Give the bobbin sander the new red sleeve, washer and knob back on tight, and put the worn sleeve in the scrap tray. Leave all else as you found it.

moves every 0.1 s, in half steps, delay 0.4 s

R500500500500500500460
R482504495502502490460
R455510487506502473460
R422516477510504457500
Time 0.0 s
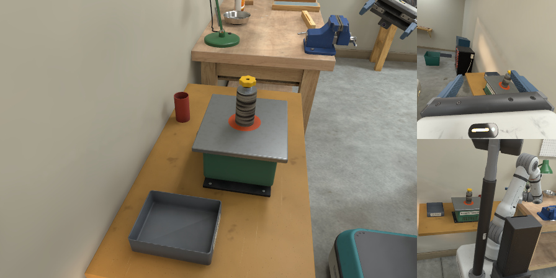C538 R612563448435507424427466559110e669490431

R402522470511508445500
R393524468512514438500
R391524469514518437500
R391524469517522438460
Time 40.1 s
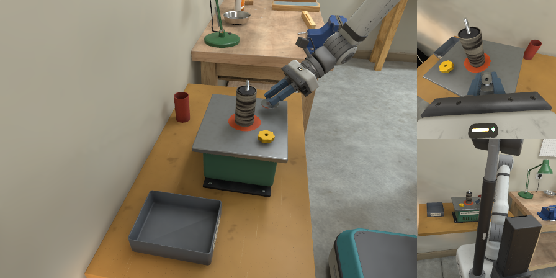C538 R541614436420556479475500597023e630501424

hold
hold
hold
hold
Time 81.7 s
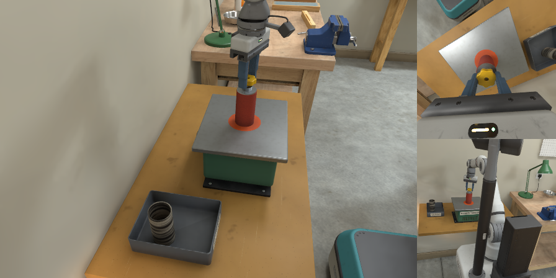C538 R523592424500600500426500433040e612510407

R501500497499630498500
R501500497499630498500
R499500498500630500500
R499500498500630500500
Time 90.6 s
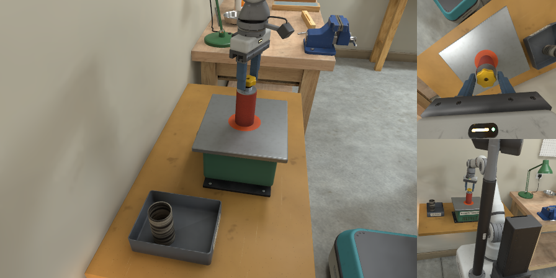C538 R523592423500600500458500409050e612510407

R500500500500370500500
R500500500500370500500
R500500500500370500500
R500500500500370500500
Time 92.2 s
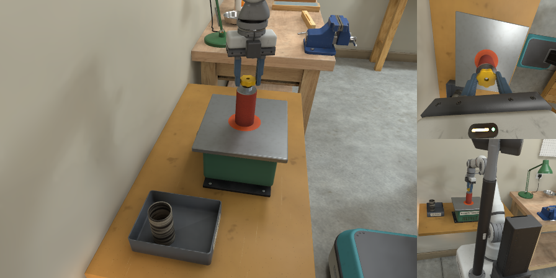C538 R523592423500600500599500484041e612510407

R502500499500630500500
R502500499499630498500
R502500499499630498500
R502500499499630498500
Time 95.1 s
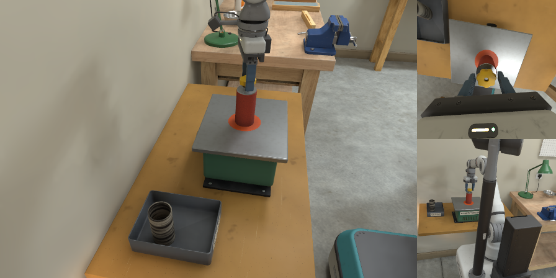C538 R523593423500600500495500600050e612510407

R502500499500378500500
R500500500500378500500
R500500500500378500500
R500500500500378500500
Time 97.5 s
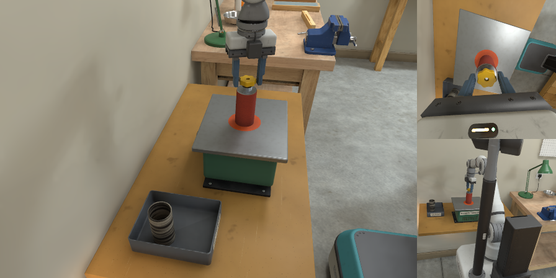C538 R523593423501600500594499534050e612510407

hold
hold
R500500500500546500500
R500500500500592500500
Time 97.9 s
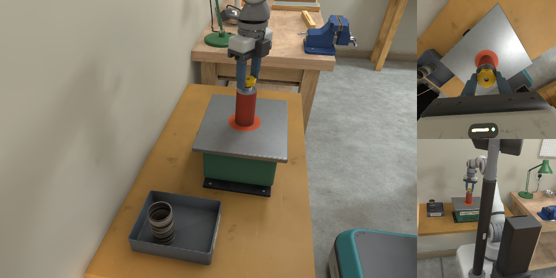C538 R523593423500600500571500571042e612510407

R500500500500618500500
R500500500500618500500
R500500500500618500500
R500500500500618500500
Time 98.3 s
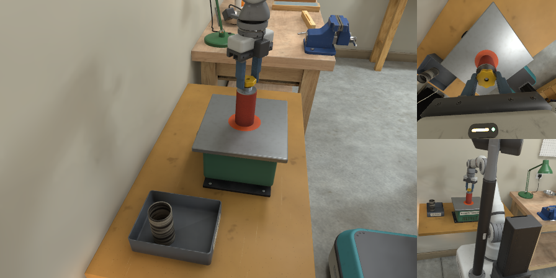C538 R523593423500600500588500547042e612510407

R500500500500620500500
R500500500500620500500
R500500500500618500500
R500500500500618500500
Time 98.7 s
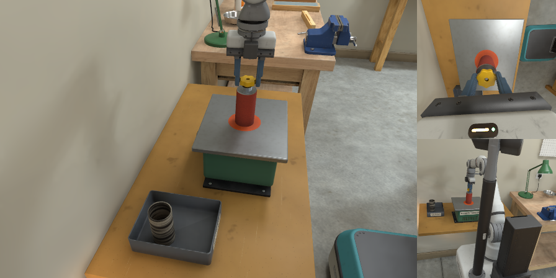C538 R523593423500600500595500468042e612510407

R500500500498618501500
R500500500498620501500
R500500500500620500500
R500500500500618500500
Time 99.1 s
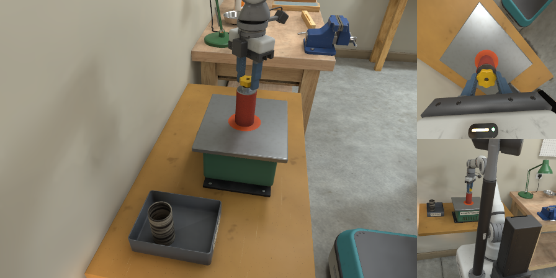C538 R523593423500600500550500413042e612510407

R500500500498618501500
R500500500498618501500
R500500500500620500500
R500500500500620500500
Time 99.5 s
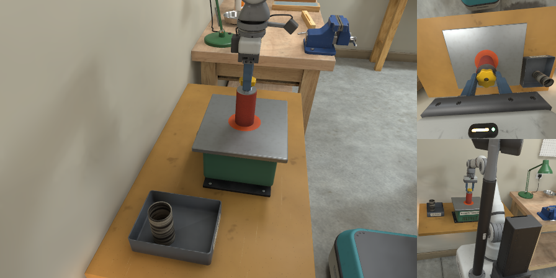C538 R523593423500600500461500408042e612510407

R500500500500618500500
R500500500500618500500
R500500500500618500500
R500500500500618500500
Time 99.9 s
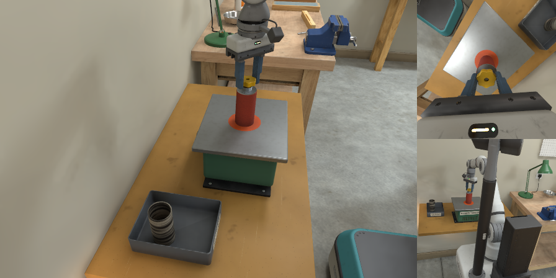C538 R523593423500600500406500466042e612510407

R500500500500608500500
R500500500500600500500
R500498500500594500500
R500498500500594500500
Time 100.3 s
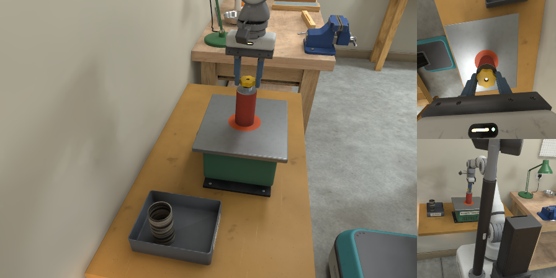C538 R523593423500600500411500545042e612510407

R502498499500594500500
R503500501500588500500
R503500501500560500500
hold
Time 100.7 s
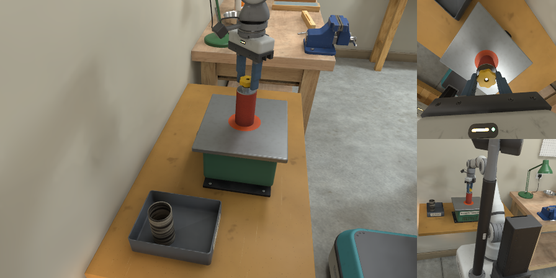C538 R523593423500600500456500590039e612510407

hold
hold
R500498500500504500522
hold
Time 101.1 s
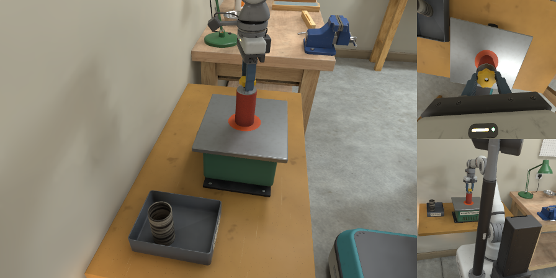C538 R523593423500600500494500600040e612510407

hold
hold
R502500499
hold
R500490500
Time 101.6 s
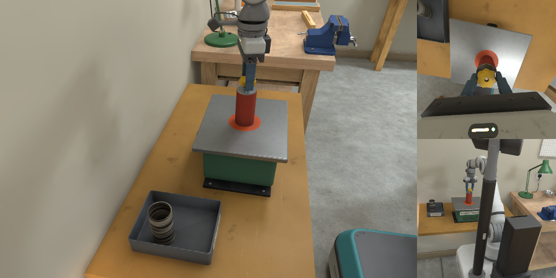C538 R523593423500600500496500600051e612510407

R500474500
R502450499
R508426499
R518410497
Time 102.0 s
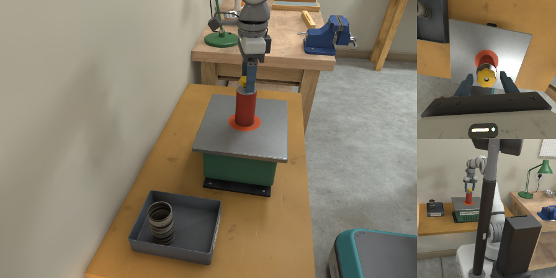C538 R523592423500600500496500600062e612510407

R534406494
R552416490
R571432487
R574454485
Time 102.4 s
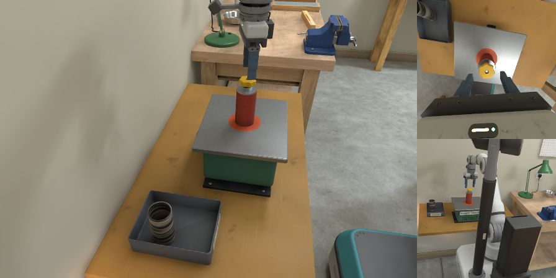C538 R524579423500600500496500600062e616507406

R564472487
R542486491
R520494496
hold
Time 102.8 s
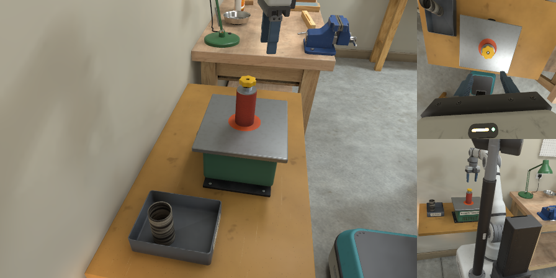C538 R537565421500600500496500600062e628497404

hold
hold
hold
hold
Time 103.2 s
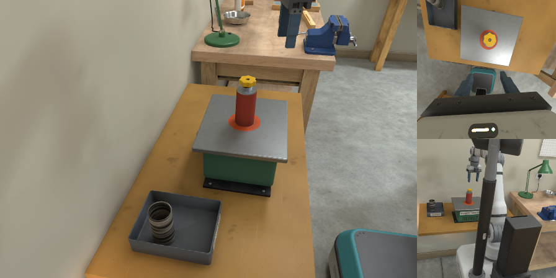C538 R542563420500600500496500600062e634494403

hold
hold
hold
hold
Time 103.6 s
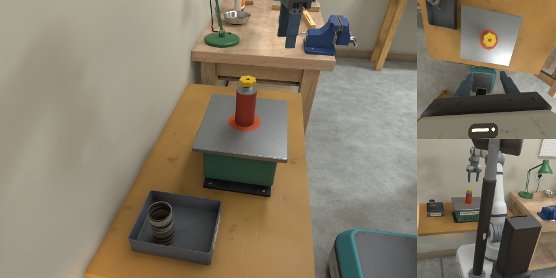C538 R542563420500600500496500600062e634494403

hold
hold
hold
hold
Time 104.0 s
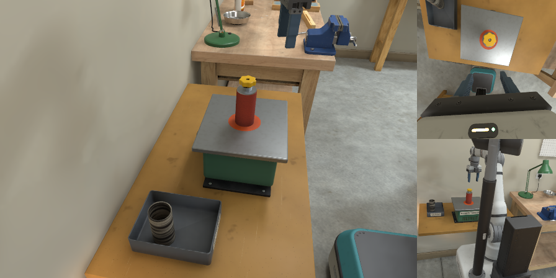C538 R542563420500600500496500600062e634494403

done
